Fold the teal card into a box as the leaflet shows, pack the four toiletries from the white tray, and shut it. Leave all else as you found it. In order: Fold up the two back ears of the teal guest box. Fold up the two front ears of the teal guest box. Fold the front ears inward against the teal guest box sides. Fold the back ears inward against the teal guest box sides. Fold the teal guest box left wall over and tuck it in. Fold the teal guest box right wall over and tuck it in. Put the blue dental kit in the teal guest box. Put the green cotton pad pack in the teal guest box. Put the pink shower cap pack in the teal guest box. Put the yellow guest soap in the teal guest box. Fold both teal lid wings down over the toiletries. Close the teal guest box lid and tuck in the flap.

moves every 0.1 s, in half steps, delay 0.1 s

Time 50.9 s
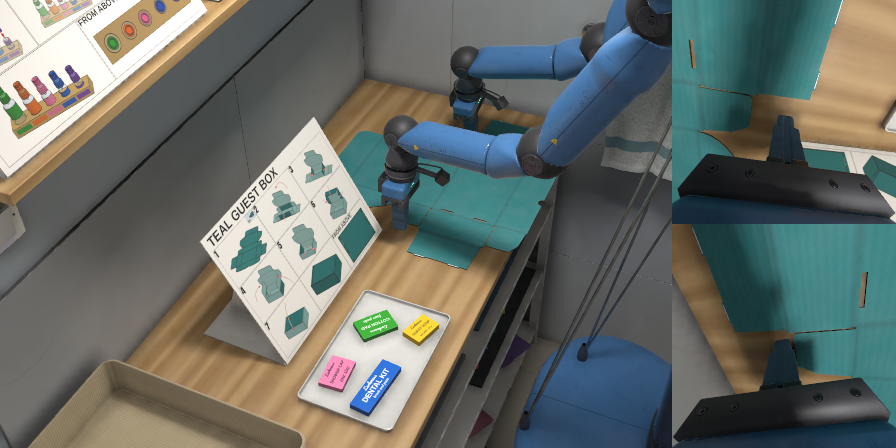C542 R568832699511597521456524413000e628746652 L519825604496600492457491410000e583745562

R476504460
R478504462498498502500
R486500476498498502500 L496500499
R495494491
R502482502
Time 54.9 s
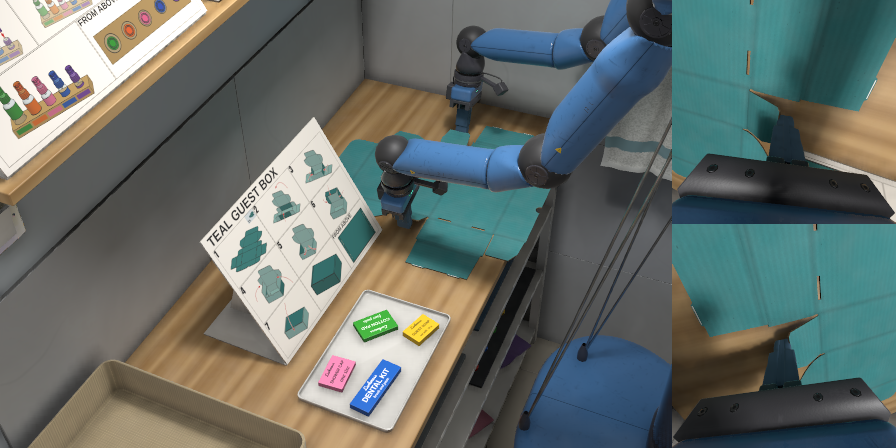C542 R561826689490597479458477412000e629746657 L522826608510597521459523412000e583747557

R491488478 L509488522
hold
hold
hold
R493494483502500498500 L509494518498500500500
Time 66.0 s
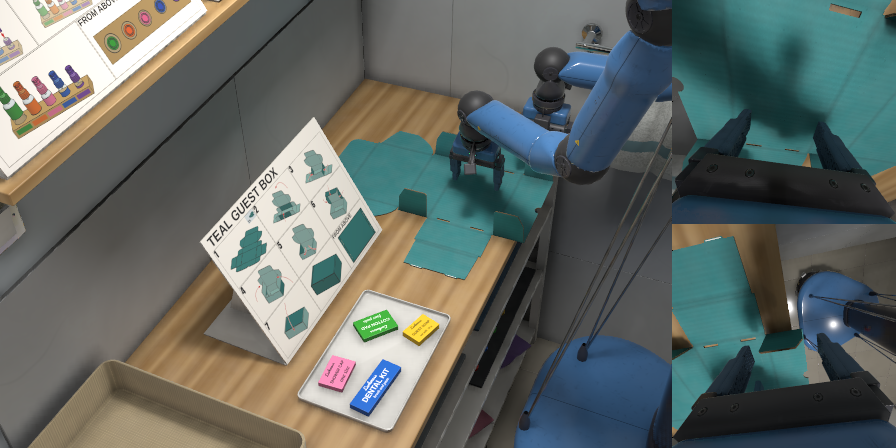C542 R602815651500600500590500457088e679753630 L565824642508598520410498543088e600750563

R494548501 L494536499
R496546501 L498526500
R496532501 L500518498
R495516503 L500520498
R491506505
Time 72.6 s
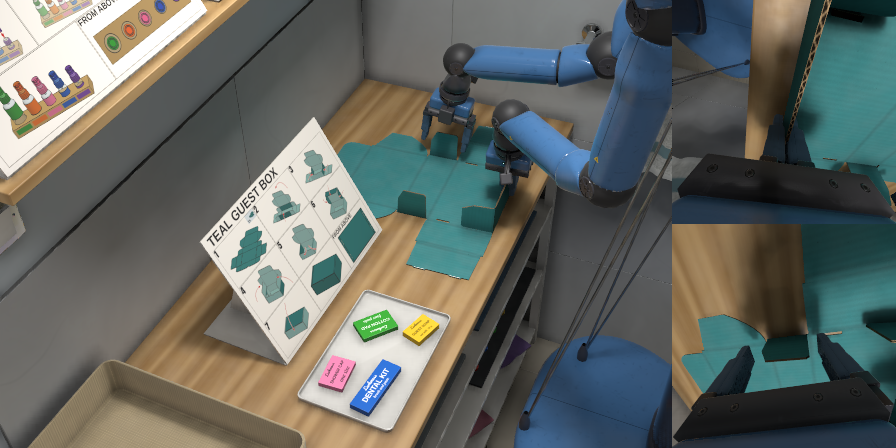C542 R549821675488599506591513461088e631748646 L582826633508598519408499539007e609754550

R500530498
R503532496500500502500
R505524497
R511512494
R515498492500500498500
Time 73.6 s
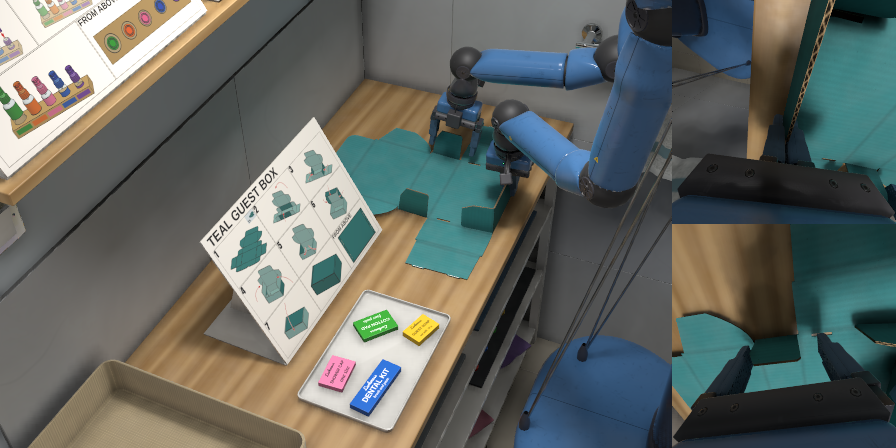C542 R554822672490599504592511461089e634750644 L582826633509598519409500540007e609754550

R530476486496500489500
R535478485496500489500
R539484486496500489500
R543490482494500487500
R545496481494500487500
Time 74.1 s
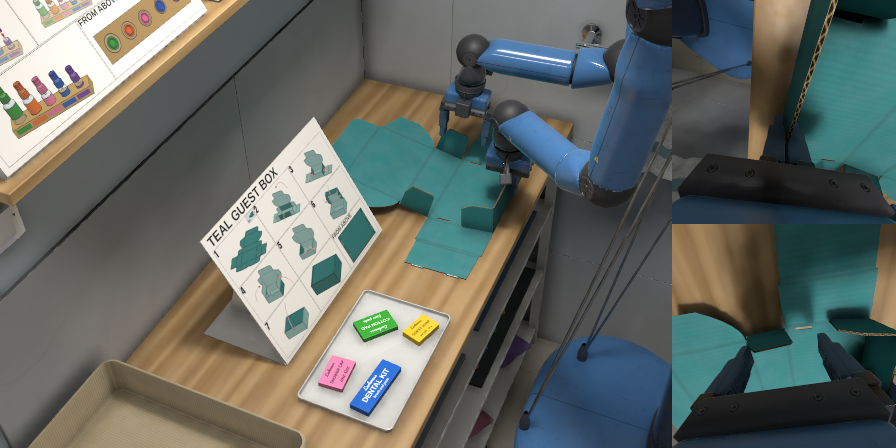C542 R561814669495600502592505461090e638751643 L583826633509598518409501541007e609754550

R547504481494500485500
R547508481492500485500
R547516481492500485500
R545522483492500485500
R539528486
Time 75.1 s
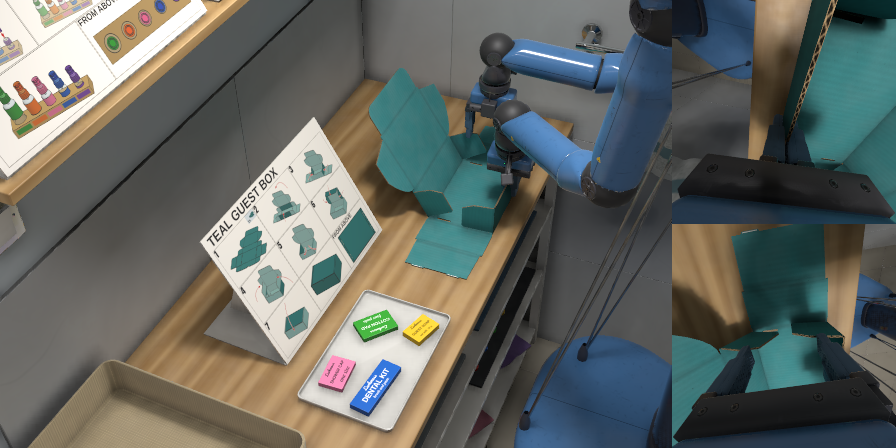C542 R575812664498600502592502461088e650754639 L583826633508598519409500541007e609754551

hold
hold
R504534499494500489500
hold
R506534499494500489470
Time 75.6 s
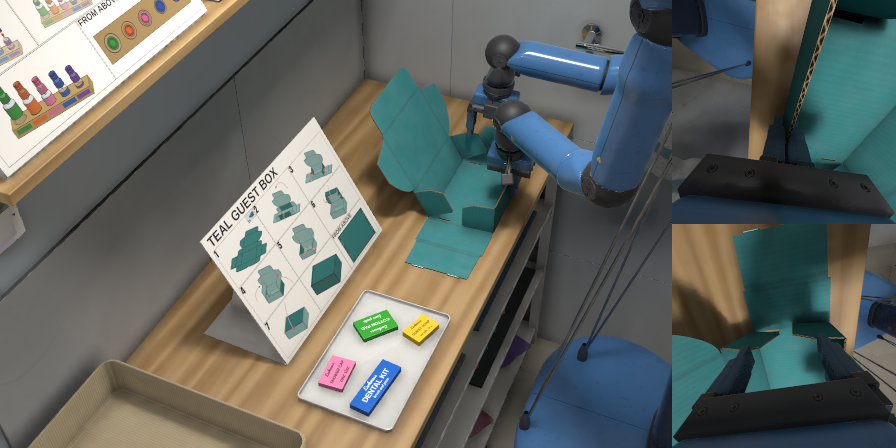C542 R575812663495600503592506461088e653754638 L583826633508598519409500541007e609754551

R510534498492504489500
R515534496492508489500
R517534495
R517532495
R511524496
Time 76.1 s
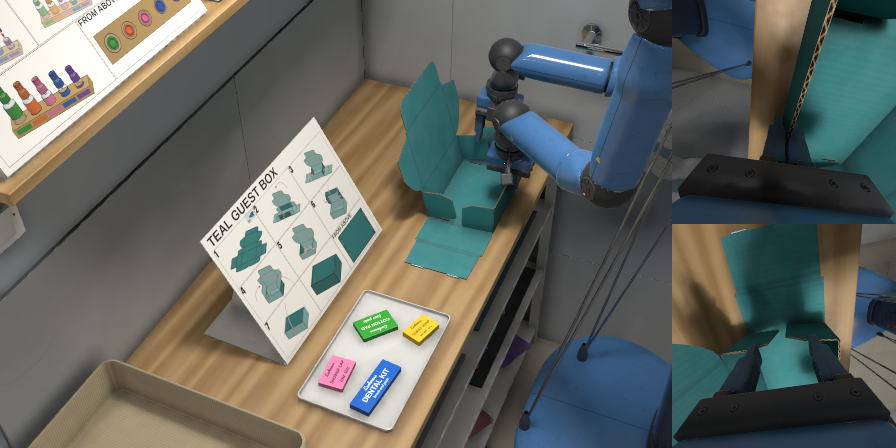C542 R577814662496600502591504458059e655754637 L583826633508598519409500541007e609754551

R509520497
hold
L495502503
hold
hold
L498502502500500500500
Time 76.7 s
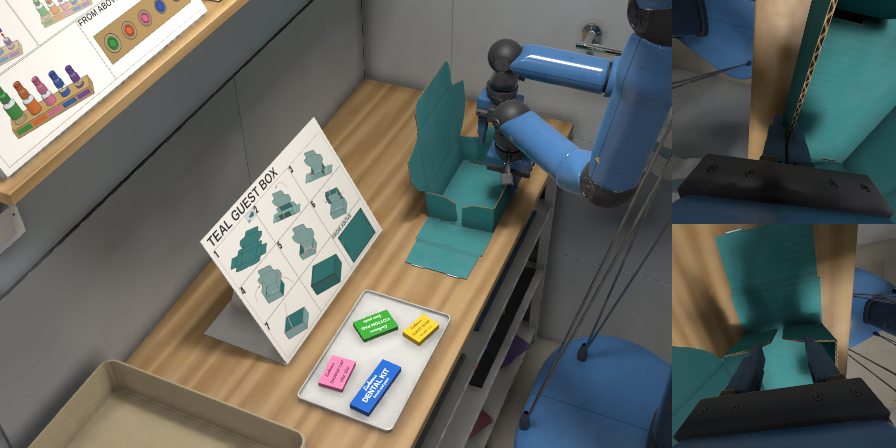C542 R578815662498600501591503458057e655754637 L583826633508598519409500541007e609754550

hold
R506522499
hold
L498500502500500500500
hold
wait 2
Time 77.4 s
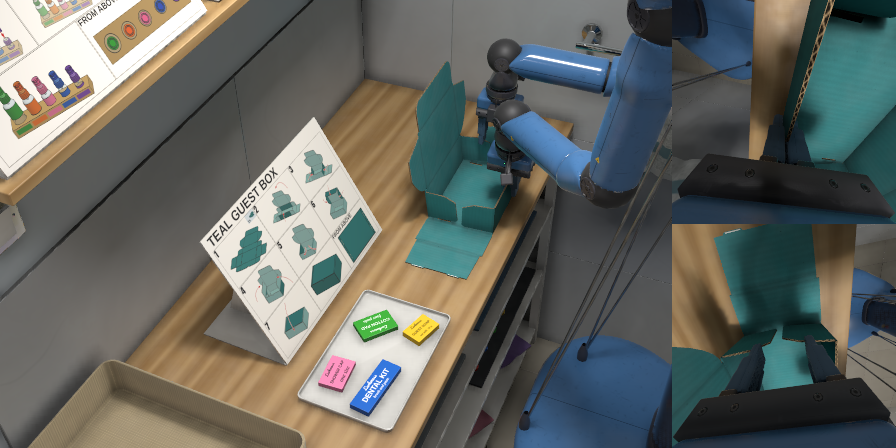C542 R578815662498600501591502458057e655754637 L583826633508598519409500542007e609754550

L498500502500498500540
L495500503500496500540
L495500505500494498540
L495502503500496498539
L498502502
hold
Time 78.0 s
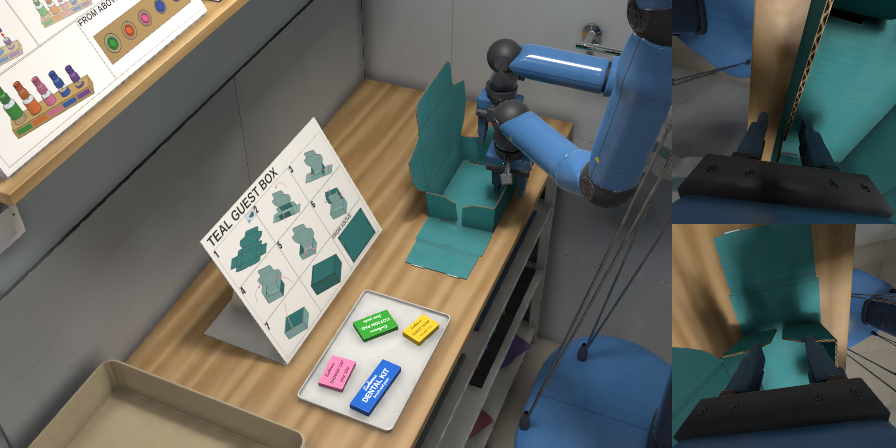C542 R578815662499600501591501458057e654754637 L582826633508598519408500539052e609754550

hold
hold
L498492502
L498464502
L496438499498498500500
L489424490496486499500
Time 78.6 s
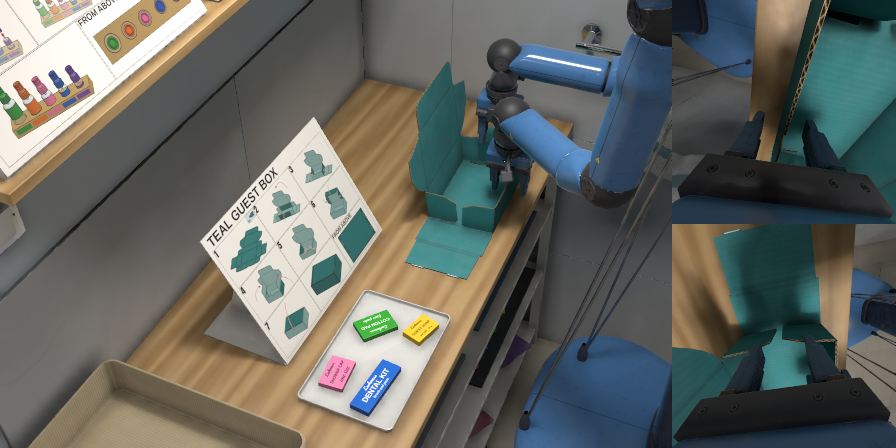C542 R578815662499600501591501458057e654754637 L582822633508598519408500539055e609754550

L478426474494470499500
L460456447490442498500
L443486424486418498500
L437500413484408498500
L437502411484408498500
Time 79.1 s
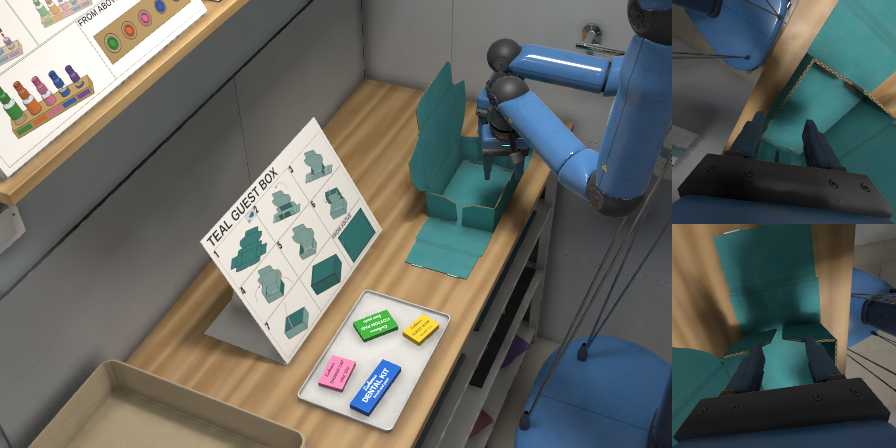C542 R578815662499600501591501458057e654754637 L574808622502599515400502499055e611754544

L437502411484408500500
L437504411484408500500
L437508411486416500500
L435514411488428500500
L431526410488448500500
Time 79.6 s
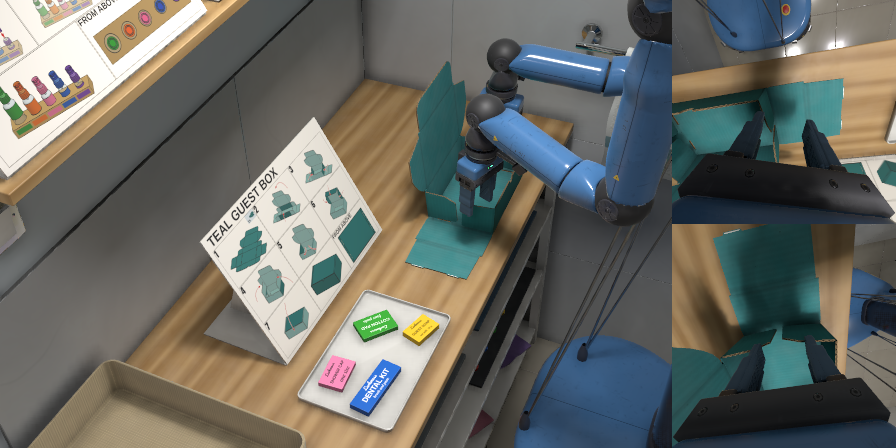C542 R578815662499600501591501458057e654754637 L557808598497600501434498425055e613755539

L427536410490468500500
L423546411493484503500
L426550414495494503500
L438544428
L453532448496500501500
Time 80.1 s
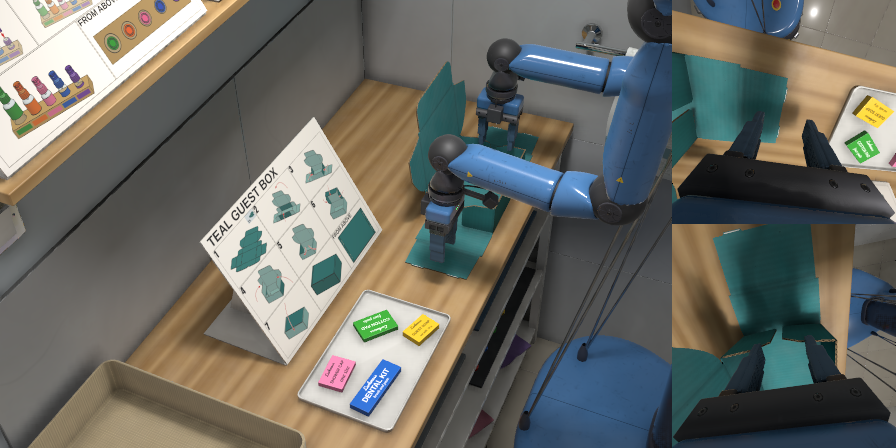C542 R578815662499600501591501458057e654754637 L538818573497600493458493410055e610755540

L474518474
hold
hold
hold
hold
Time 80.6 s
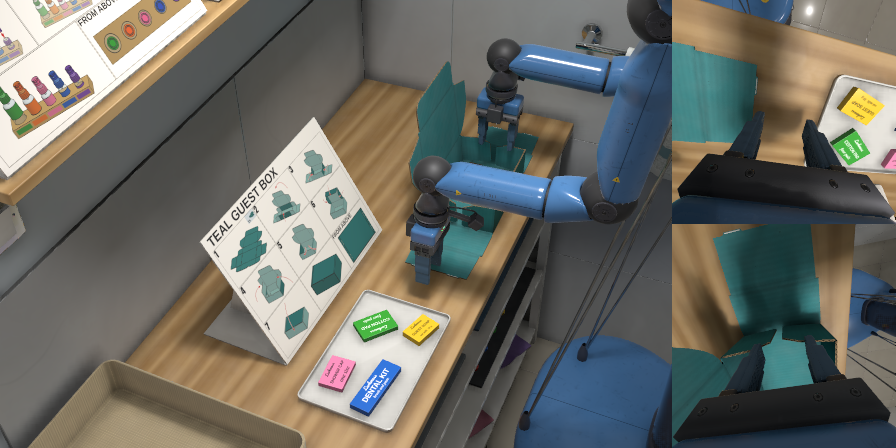C542 R578815662499600501591501458057e654754637 L532822566497600492458491410055e607754541

hold
L495502503
L493504505
L495502503
hold
hold
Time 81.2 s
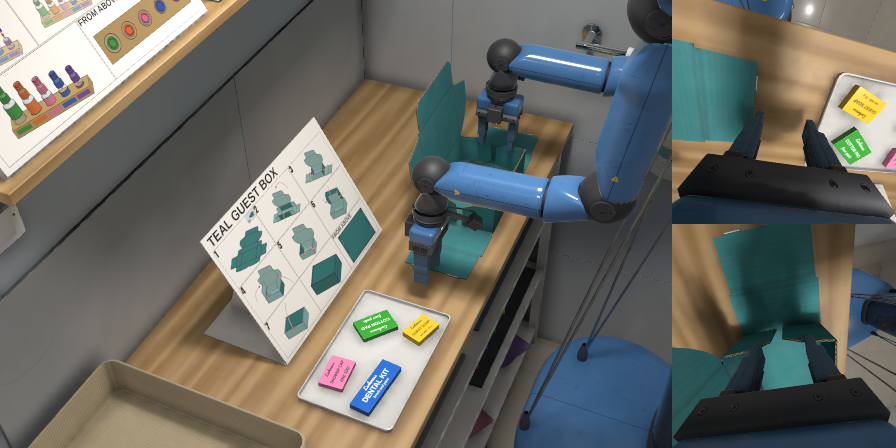C542 R578815662499600501591501458057e654754637 L532822567496600492458491410055e607754541

L501524504
L503544509
L503544509
L501532506
L501518508
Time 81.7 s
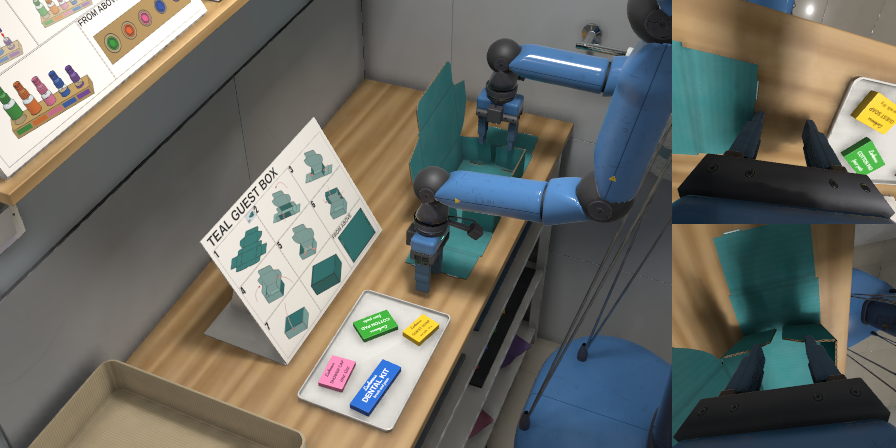C542 R578815662499600501591501458057e654754637 L532830568496600492458491410055e606754542

L502506510
L502504510
L502502510
L503494509
L501482506
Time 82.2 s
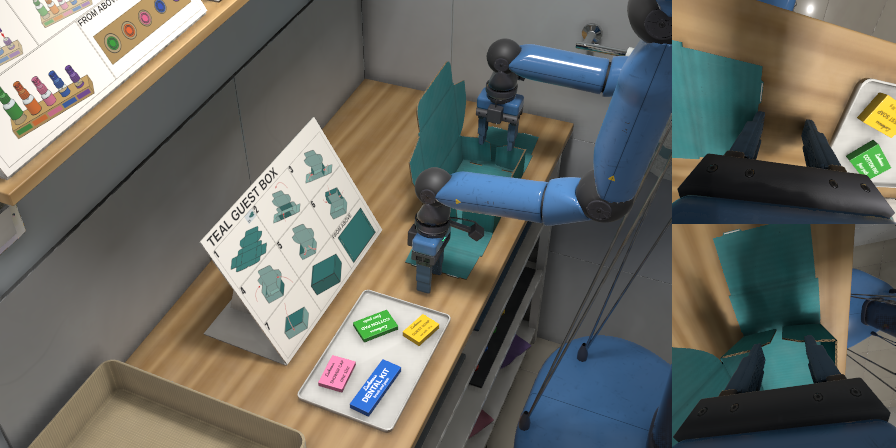C542 R578815662499600501591501458057e654754637 L533831569496600491458491410054e606754542

L503472509
L504468513
L505462517502502498500
L507458521
L510458526
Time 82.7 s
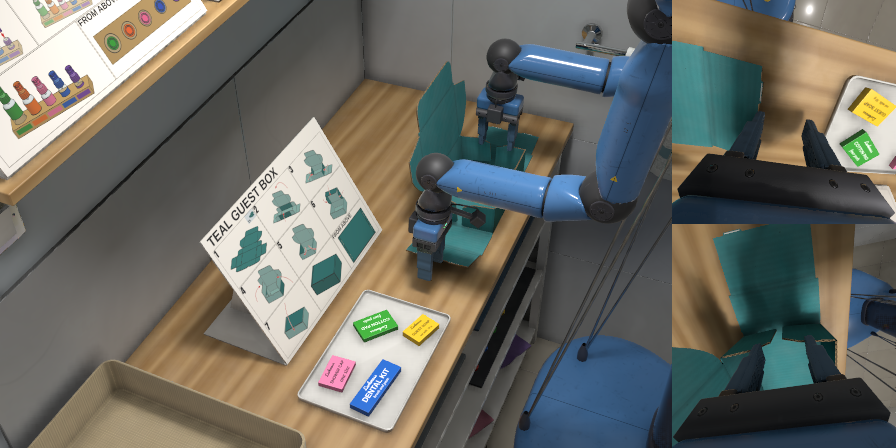C542 R578815662499600501591501458057e654754637 L533824570496600491458490410054e607754541

L513460532
L516464539
L518468543
L519476545
L516486539
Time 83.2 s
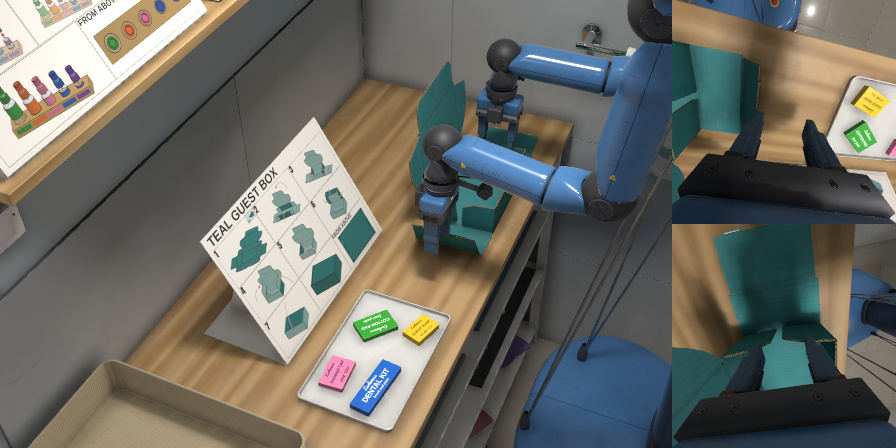C542 R578815662499600501591501458057e654754637 L538812579496600492458491410054e608754542

L496506499
L477528454
L469536437502500498500
L471538441504500499500
L476548456504500499500
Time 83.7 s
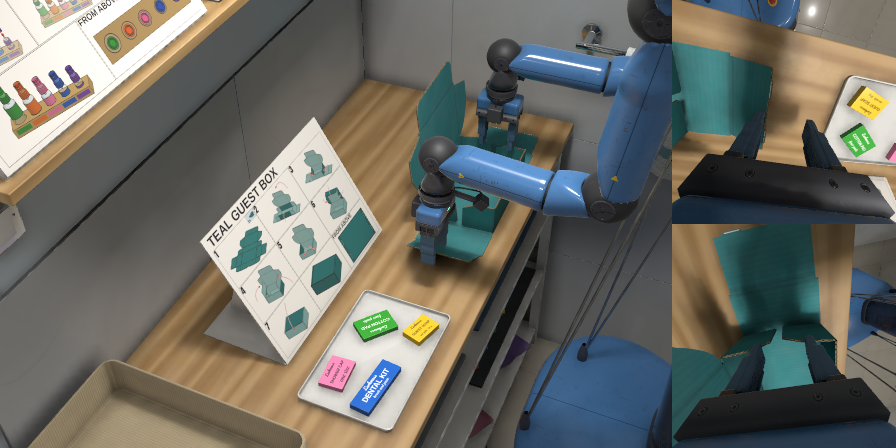C542 R578815662499600501591501458057e654754637 L534817572497600494457493410055e608754541

L488560476507500497500
L495562495509500495500
L499552506511500496500
L506522515513500496500
L510494524513500494500
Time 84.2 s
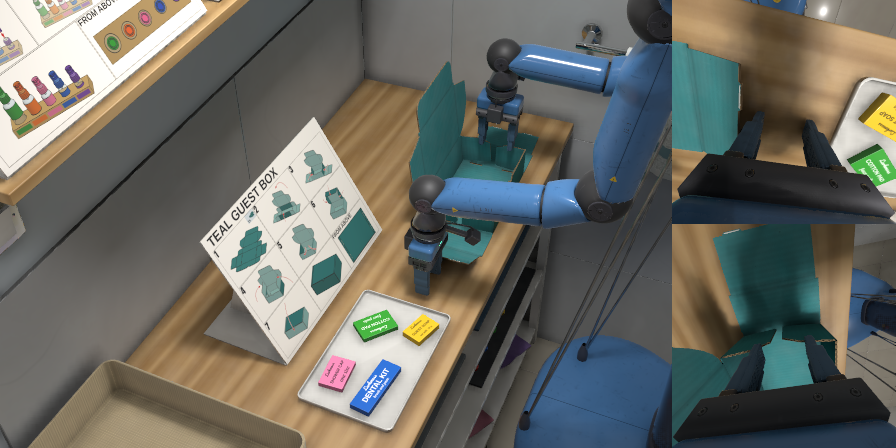C542 R578815662499600501591501458057e654754637 L533831568501600502457502410055e605754541

L514480530513500492500
L514474539515500492500
L524464556522500489500
L531458574526500488500
L528458567528500486500
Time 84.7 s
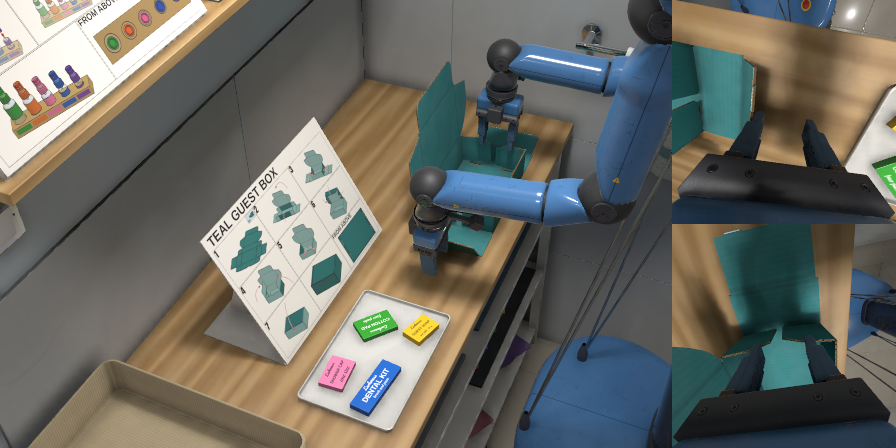C542 R578815662499600501591501458057e654754637 L538823579509598519458521412054e606754541

L522460556528500486500
L520466552528500486500
L522472554526500488500
L525476559520500489500
L526482565515500492500
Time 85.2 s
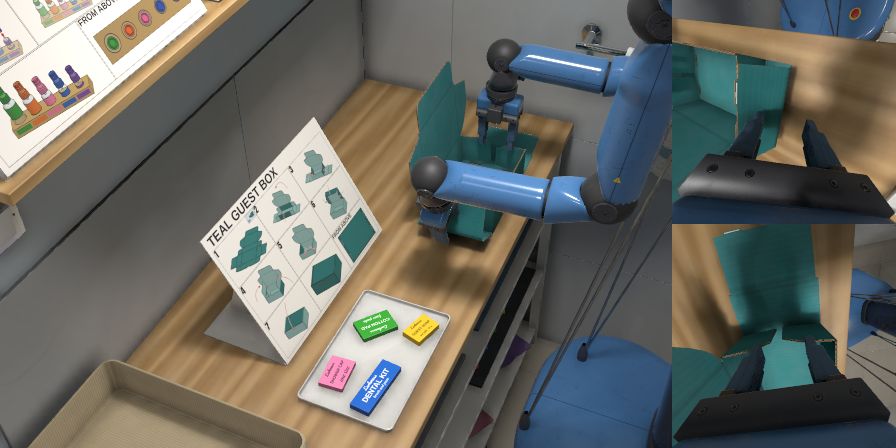C542 R578815662499600501591501458057e654754637 L545814594520588542462547420054e607754541

L522488566512496502500
L518494564511492510500
L513502557510490512500
L510510550510490512500
L510514550506490515500
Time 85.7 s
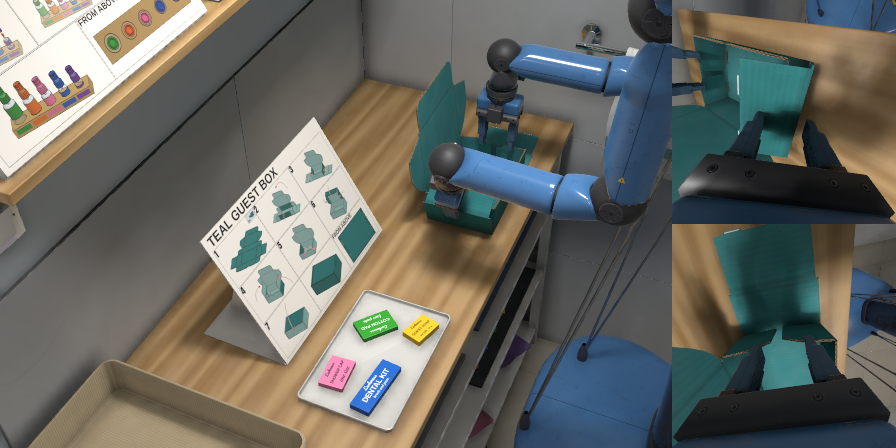C542 R578815662499600501591501458057e654754637 L550811608514584552464553423055e611755540

L511514548502492516500
L505508533500494510500
L500504512
hold
hold
L497508508487498508500
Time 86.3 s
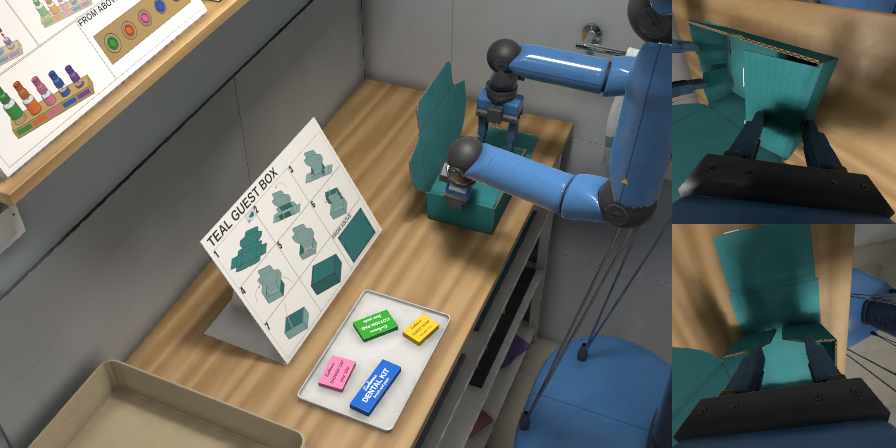C542 R578815662499600501591501458057e654754637 L552813617502584555464552422055e614755538

L496514512475496518500
L496516512470498524500
L498520510470498524500
L499524508474496524500
L499528506476496525500
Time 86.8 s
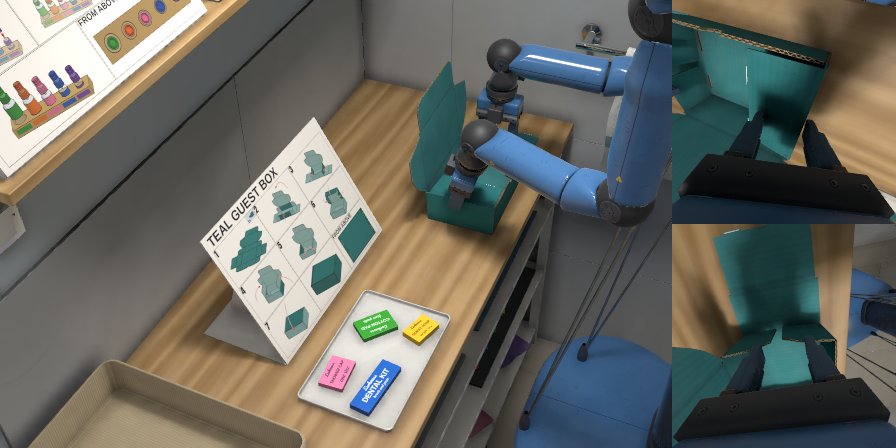C542 R578815662499600501591501458056e654754637 L552816618487593536459528413055e613755539

L499532504476498525500
L498536502480500523500
L491538491490500523500
L485538477499500522500
L486530476503500517500
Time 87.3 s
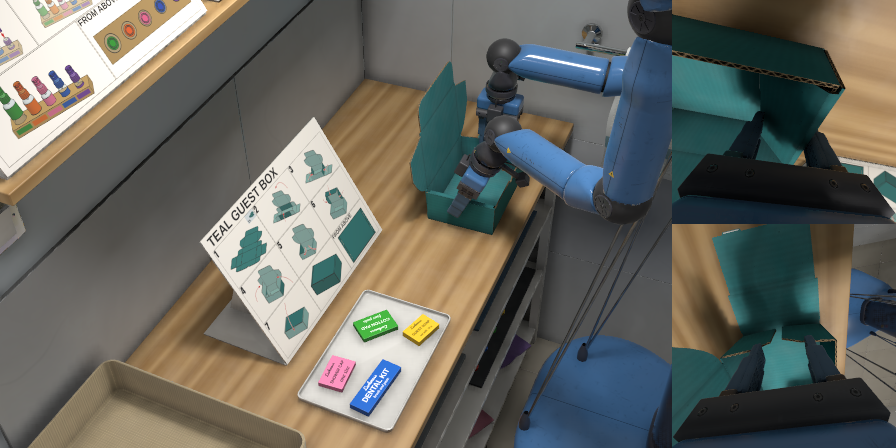C542 R578815662500600500591500458056e654754637 L552823618464592519457502410055e613755540

L491520480504500511500
hold
L496504497
hold
L498502502
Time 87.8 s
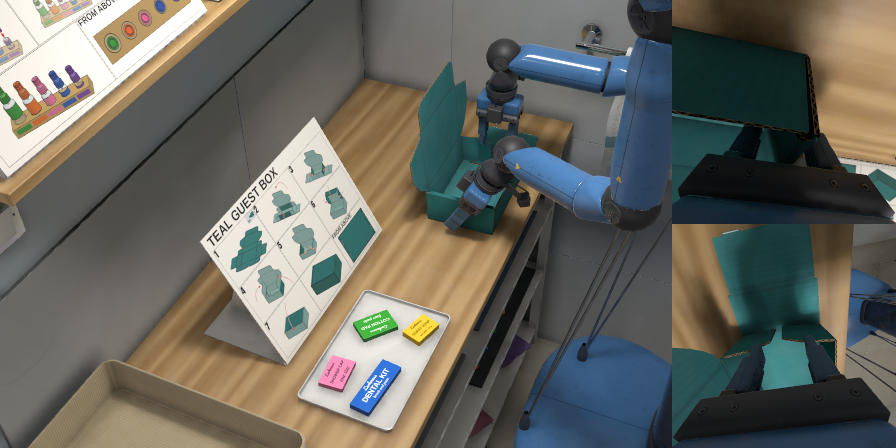C542 R578815662500600500591500458056e654754637 L550827614456587521457500410055e616755536

L498502502498500500460
L498502500496500501460
L496502499491500505460
L496502499489500506500
L496502499489498504460
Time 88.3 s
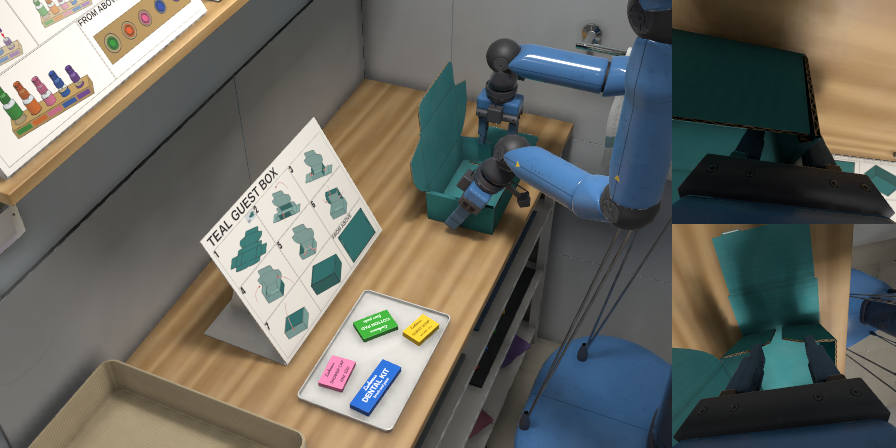C542 R578815662500600500591500458056e654754637 L550828614454587517457496410039e615755537

L496500499493498503468
hold
hold
L496504501494500501500
hold
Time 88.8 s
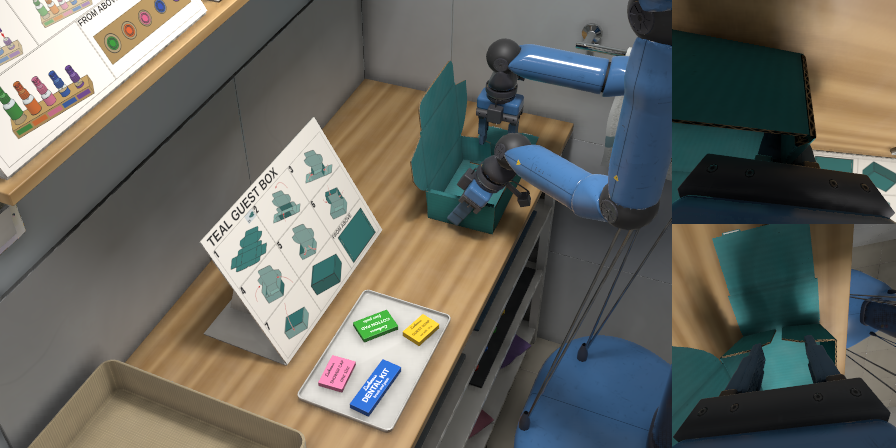C542 R578815662500600501591501458056e654754637 L550827613454587517457495410014e615755537

hold
hold
hold
L496512499491498503507
L496518499494498501500
L498524500
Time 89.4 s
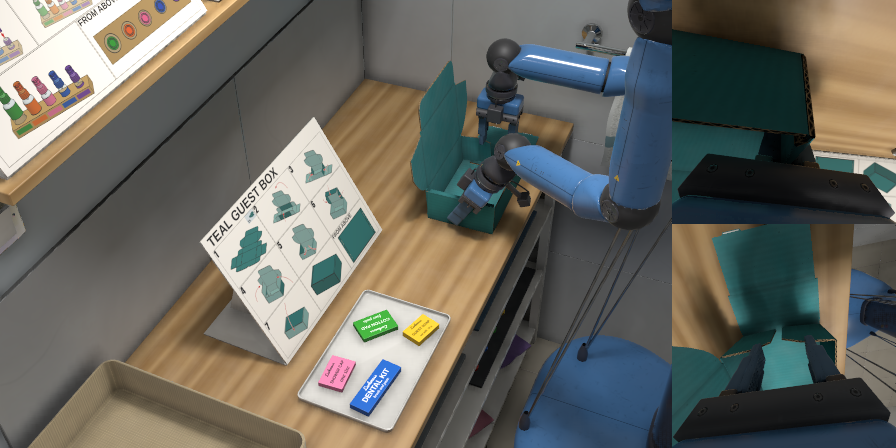C542 R578815662500600501591501458057e654754637 L550827613454587518457496410014e615755537

L496532499491498503500
L496538499494498501500
L496538499496500501507
L496538501498500502500
L496534501502500502500
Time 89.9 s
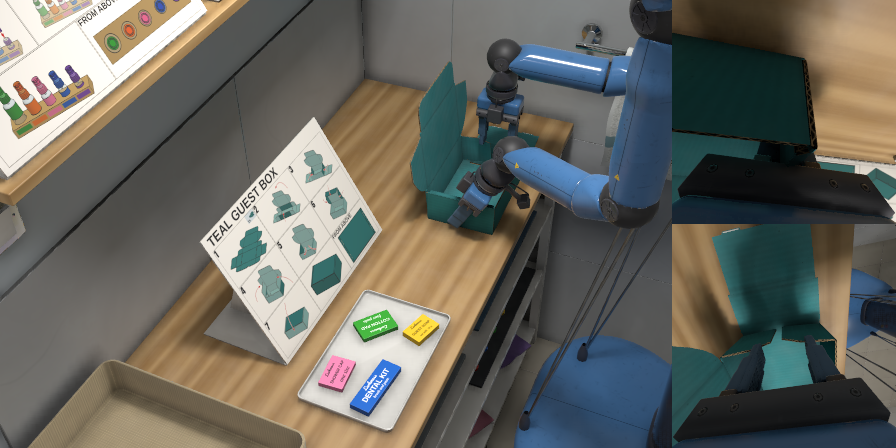C542 R578815662499600501591501458056e654754637 L550829613456588518457497410015e614755538

L494522501503500505500
R502522500 L494510501505500505500
L493506503505500505507
hold
L495508503503502505500
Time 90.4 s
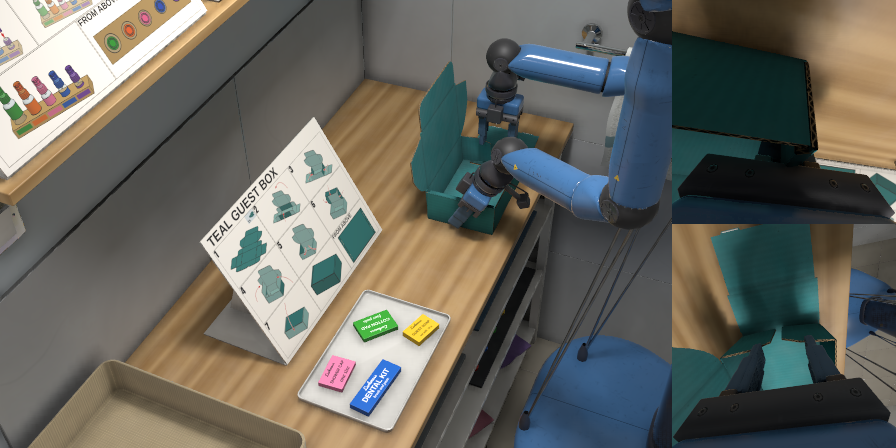C542 R578815662500600500591500458056e654754637 L550829613458589519458499409014e615755537

hold
hold
hold
hold
L496504501497502506490
